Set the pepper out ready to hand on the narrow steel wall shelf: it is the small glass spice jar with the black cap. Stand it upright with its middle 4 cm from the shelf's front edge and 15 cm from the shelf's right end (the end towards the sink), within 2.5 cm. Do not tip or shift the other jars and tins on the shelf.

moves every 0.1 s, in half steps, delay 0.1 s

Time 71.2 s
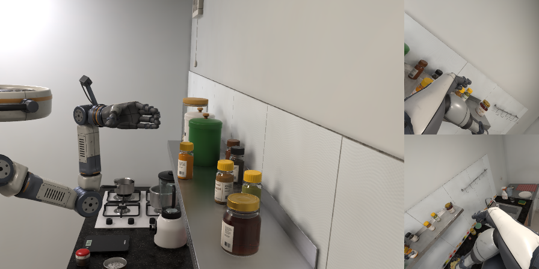C511 R384514431570553547551508415096t515488623i521606624m504606625r487607622l472604602e323525377 L460537494532509406407523471096t515512623i521394624m504394625r487393622l472396602e420607529

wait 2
Li501500500r500511501l500502501
Li502500500m501500500r500542494l502524507
Li502500500m502500500r502563467l506554496
Lr503550448l507560468
Ll505537455
Ll501510465
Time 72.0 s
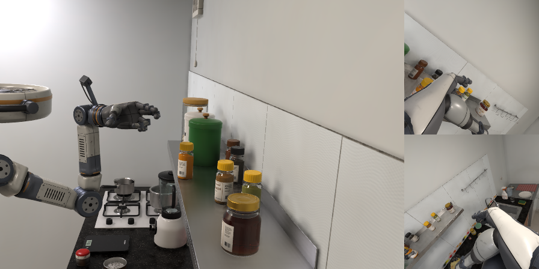C511 R384514431570553547551508415096t515488623i521606624m504606625r487607622l472604602e323525377 L460537494532509406407523471096t515512623i523395624m506394625r489457590l477451597e420607529

Ll500500486
Lt500499500i500501500m500501500r500499495l500499494
L507502501503496503500t500488501i500515501m500512500
L517504505506490506500
L530506509510482510500t500486501i501513500m500512500
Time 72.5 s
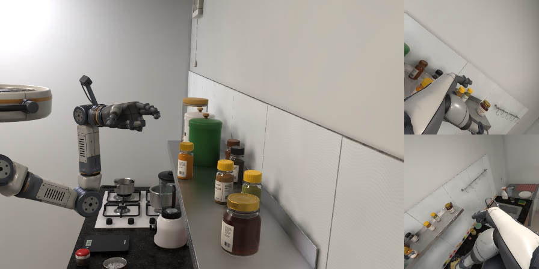C511 R384514431570553547552508415096t515488623i521606624m504606625r487607622l472604602e323525377 L460537495533510406408523470095t515509624i523400625m506397625r490460567l478461560e420607530

L539506512512476514500t500489500i501504500m500511500
L544508514513474515500t500494500i500505500m500505500
L547508514515472517500t500496500i500503500m500505500
L547508511515472517500t500494500i500504500r500500499
L547508511515472517500t501485499i499507500m500507499r500500497l500500498
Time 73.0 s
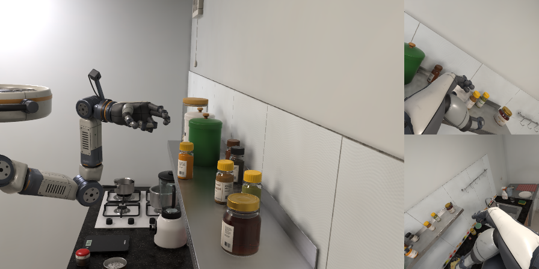C511 R384514431570553547552508415096t515488623i521606624m504606625r487607622l472604602e323525377 L472539498550526417414516453065t515493624i524414625m506412625r490460566l479461560e419599536

L548510513515472517500t500501500i500499500m500501500r499500500l501500500
L548510513516472515500i500498500r500500501
L548508510516472515500l500500501
L548508510516472518500t500503500
L547508511515472517500
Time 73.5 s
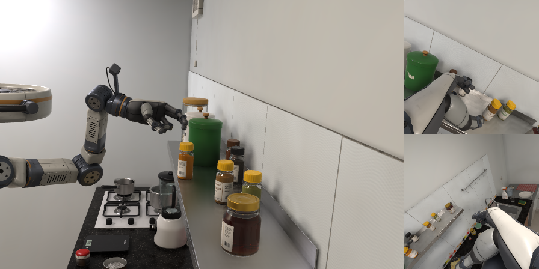C511 R384514431570553547551508415096t515488623i521606624m504606625r487607622l472604602e323525377 L485543502564546438427513433061t515491624i524415625m506415625r490460566l479461560e417584543

L547510511515472517500
L550510511515472517500
L551510513516472515500
L550510511516472515500
L550510509515472517500
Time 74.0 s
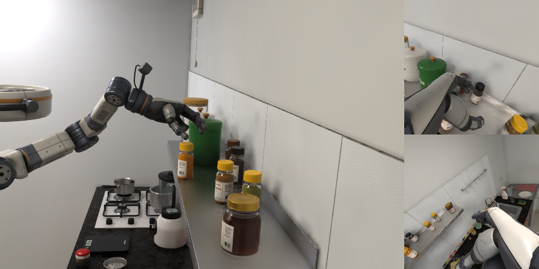C511 R384514432570553547551508415096t515488623i521606624m504606625r487607622l472604602e323525377 L499546507569564465445514418062t515492624i524415625m506415625r490460566l478461560e413558544

L551508510515474517500
L551508510516474515500
L548510510515474514500
L548510510513474515500
L541508509513478512500
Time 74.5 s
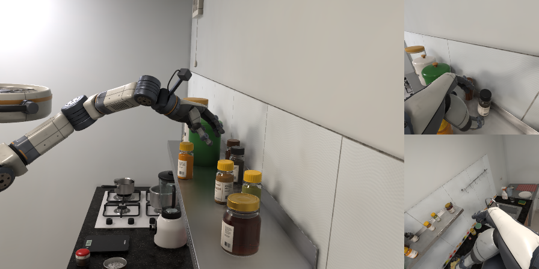C511 R384514431570553547551508415096t515488623i521606624m504606625r487607622l472604602e323525377 L514549511562578495467520408062t515492624i524415625m506415625r490460566l478461560e420538520

L533506506510482510500
L520504505506488506500
hold
hold
hold
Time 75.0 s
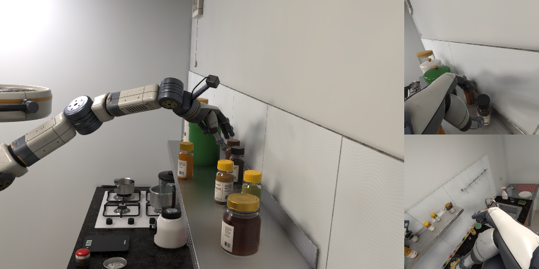C511 R384514431570553547551508415096t515488623i521606624m504606625r487607622l472604602e323525377 L520551513557582507476524406062t515492624i524415625m506415625r490460566l478461560e425538508

hold
hold
L509514503
L517528505
L523536505
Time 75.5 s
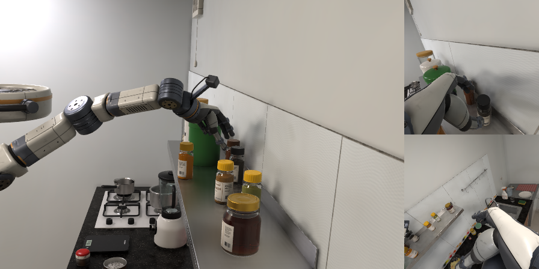C511 R384514431570553547552508415096t515488623i521606624m504606625r487607622l472604602e323525377 L521553513557582507477524406062t515492624i524415625m506415625r490460566l478461560e426540508

L524538504
L523536499
L520530499t500499500
L516522498t500494500i500503500m500503500r500500499l500500499
L511518500t500499500i500501500m501500500r499500500l501500500
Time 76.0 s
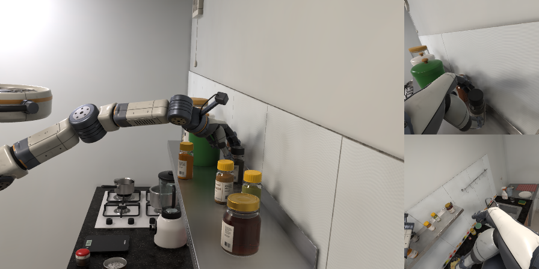C511 R384514431570553547551508415096t515488623i521606624m504606625r487607622l472604602e323525377 L527561514557582507477524406062t515492624i524415625m506415625r490460566l478461560e429544506

L506510500t500493500i500504500m500504500r500500499l501500499
Lt500501500i500499500m501500500r500500501l500500501
Li500499500m500499500
Lt500496500i500505500m500505500
Lt500496500i500505500m500505500
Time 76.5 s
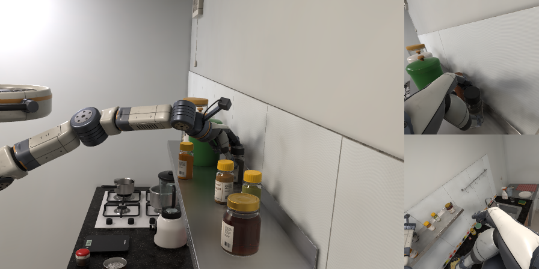C511 R384514431570553547551508415096t515488623i521606624m504606625r487607622l472604602e323525377 L528564514557582507477524406057t515489625i524417625m507417625r490460566l478461560e430545505

Lt500496500i500505500m500505500l501500500
Lt500496500i500505500m500505500
Lt500496500i500505500m500505500
Lt500496500i500505500m500505500
Lt500496500i500505500m500505500
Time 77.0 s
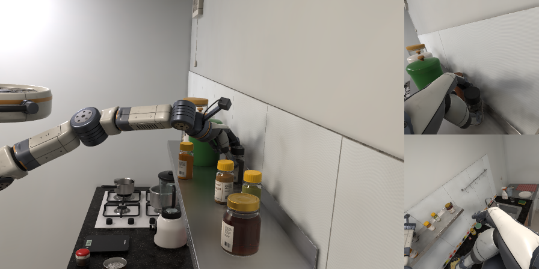C511 R384514431570553547551508415096t515488623i521606624m504606625r487607622l472604602e323525377 L528564514557582507477524406041t515482625i524426625m506425626r490460566l479461560e430545505

Lt500496500i500505500m500501500
Lt500501500i500502500
Lt500493499i500503500m500504499r500500499l500500499
Lt500486497i499506498m500508497r500500497l500500497
Lm500507498
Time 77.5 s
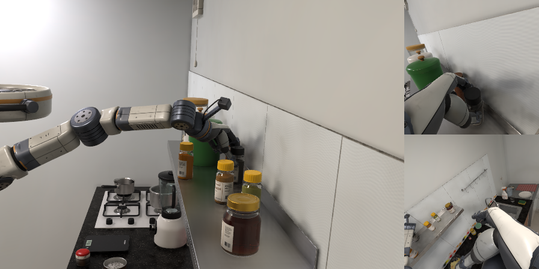C511 R384514431570553547552508415096t515488623i521606624m504606625r487607622l472604602e323525377 L528564514557582507477524406037t515481625i524429626m506427626r490460566l479461560e430545505

L499498499t501486497i499506498m500507498r500500497l501500497
L487484496i500506499r500500497l501499497
L476470491500502500500r500500497
L467464485500504500500t501485497m499508498r500500497l500500498
L464466483500504500500t501484497i499507499r500500497l500500498
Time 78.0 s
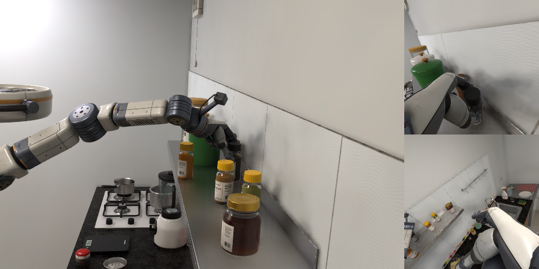C511 R384514431570553547552508415096t515488623i521606624m504606625r487607622l472604602e323525377 L525560512557582506475524406036t515480624i524430625m507428625r490460561l479460555e428543507

L477480489t501482497m499509498l500500498
Lt502481496i499508499r500499498l500499498
Lr500499498l500499498
Li499508498m500509497
L496498496
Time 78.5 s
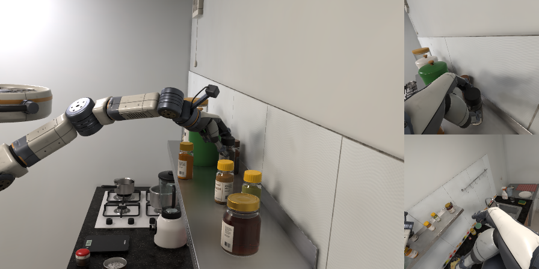C511 R384514431570553547551508415096t515488623i521606624m504606625r487607622l472604602e323525377 L521557510557582505474524406035t515480625i524430625m506428625r490459557l478459552e425540510

L483496481r499499499l500499499
L468496464500502500500
L453496445500508500500
L444496431500512500500r500498499
L444494425499518501500
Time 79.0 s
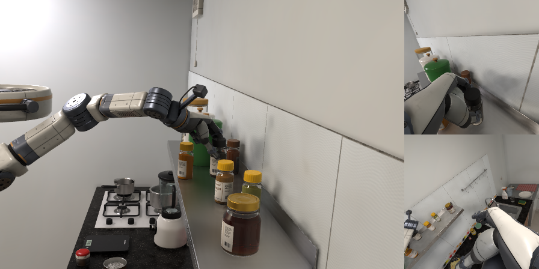C511 R384514431570553547552508415096t515488623i521606624m504606625r487607622l472604602e323525377 L513556501558582503471524408035t515480625i524431625m506429625r490458556l478458551e423537513

L448492418499524501500
L455494411499530501500
L465494409499532501500
L476494409499534501500
L486496413500534500500
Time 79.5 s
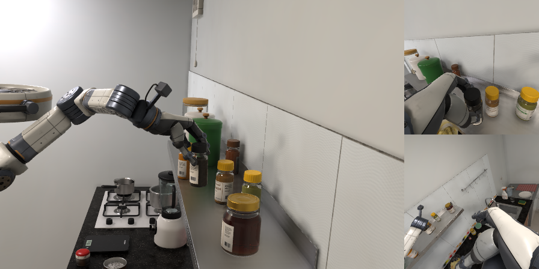C511 R384514431570553547552508415096t515488623i521606624m504606625r487607622l472604602e323525377 L501554477556582488448524418035t515480625i524431625m506429625r490457555l478458551e419533514

L495498415500536500500
L504498421499536501500
L511498422499534501500
L516500425500534500500
L519504427499534499500
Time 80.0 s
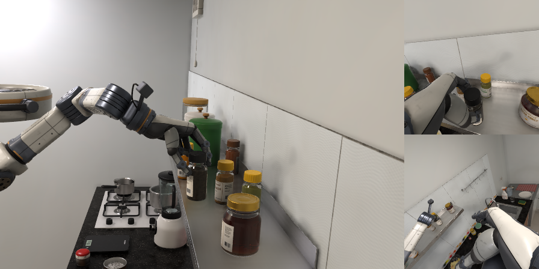C511 R384514432570553547551508415096t515488623i521606624m504606625r487607622l472604602e323525377 L501554453548583471424523439035t515480625i524431625m506429625r490457555l478458551e420532509

L522510433497532500500
L523516444497528500500
L523522456499524499500
L516528468500518500500
L511530480500510500500
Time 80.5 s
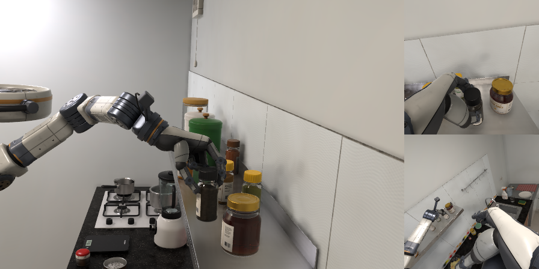C511 R384514431570553547551508415096t515488623i521606624m504606625r487607622l472604602e323525377 L507560436538583458410522463035t515480625i524431625m506429625r490457555l478458551e425537501

L505524491499506499500
L501516499
L499508501
hold
hold
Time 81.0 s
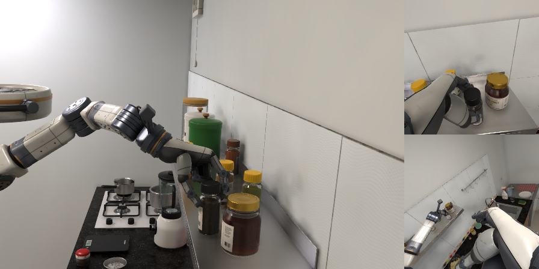C511 R384514431570553547552508415096t515488623i521606624m504606625r487607622l472604602e323525377 L508564435537582456409522465035t515480625i524431625m506429625r490457555l478458551e426538502

Lt500481496m500508498
L500500500t500485497i499505499m500506499
Lt500495500i500502500m500502500
Lt501501500i500499500m500499500
L500500500t501503500i500497500m500497500
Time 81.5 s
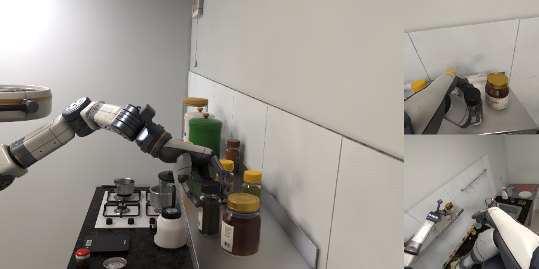C511 R384514431570553547551508415096t515488623i521606624m504606625r487607622l472604602e323525377 L508564435537582456409522465037t515481625i524430625m506428626r490457555l478458551e426538502

Lt500505500i500495500m500495500
Lt500513499i500484499m500486499r500502504l500502504
Lt500510500i500487500m500489500r500501503l500501503
Lt500506500i500492500r500502506l501502506
Lt500501500m500499500l501501503
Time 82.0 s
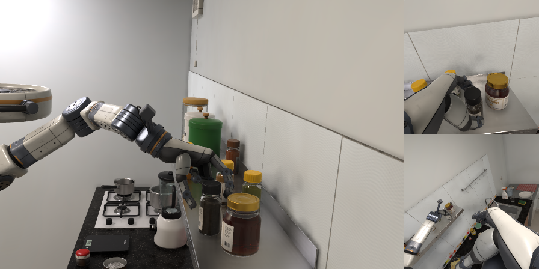C511 R384514431570553547551508415096t515488623i521606624m504606625r487607622l472604602e323525377 L508564435537582456409522465063t515493625i524414625m506414626r490459560l478460554e426538502

Lt500499500l500500503
L499498501r500500502l500500502
L495486509r500500502
L489470517t500506500i500494500m500493500r500500502l500500502
L478452526t500518499i500482500m500482500r500500502
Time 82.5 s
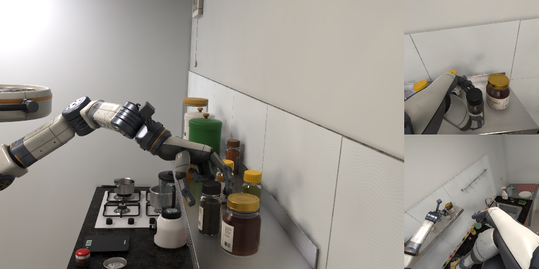C511 R384514431570553547552508415096t515488623i521606624m504606625r487607622l472604602e323525377 L507562436537582457409522465063t515492625i524414625m506414625r490460564l478460558e426538502

L467442532t500519499m500481500r500500502l501500501
L451436531
L438438524i500496499
L437446514
L442458509
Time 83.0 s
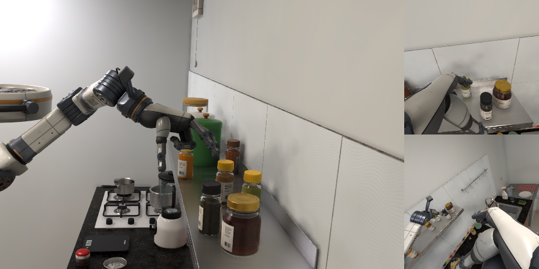C511 R384514432570553548552508415096t515488623i521606624m504606625r487607622l472604602e323525377 L495546443537582456409523465096t515511623i524395625m506394625r490460566l479460559e420533511

L451466506
L462474505
L480486501
hold
hold
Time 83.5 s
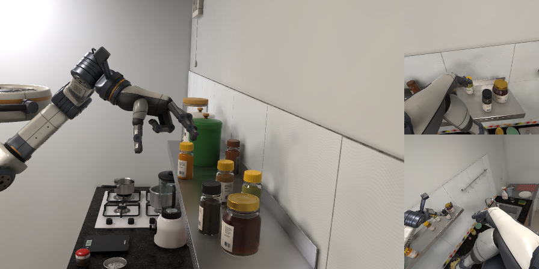C511 R384514432570553547552508415096t515488623i521606624m504606625r487607622l472604602e323525377 L485539444537582456409522465096t515512623i524394624m506394625r490460566l479460559e415529514

L500500500
hold
hold
hold
hold
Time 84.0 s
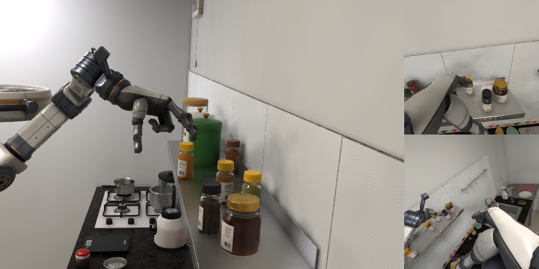C511 R384514431570553547552508415096t515488623i521606624m504606625r487607622l472604602e323525377 L485539444537582456409522465096t515512623i524394624m506394625r490460566l479460559e415529514

hold
hold
hold
hold
hold
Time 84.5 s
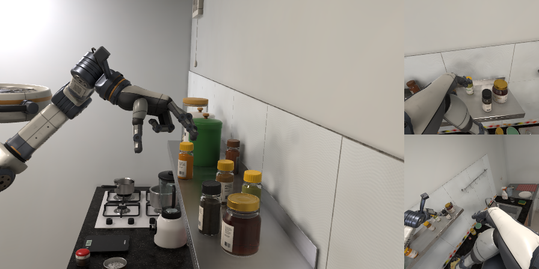C511 R384514431570553547552508415096t515488623i521606624m504606625r487607622l472604602e323525377 L485539444537582456409522465096t515512623i524394624m506394625r490460566l479460559e415529514

done
